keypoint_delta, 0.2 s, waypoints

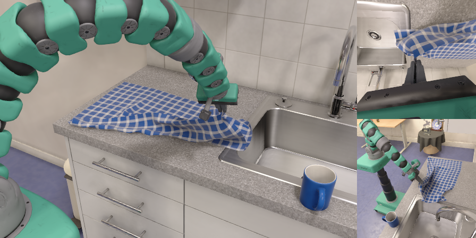R 129 562 1003, 23 79 57, -96 9 27, 2. Camera 713, 0 51 86, 100 1 0

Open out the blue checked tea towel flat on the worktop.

R487501444496497506495498504
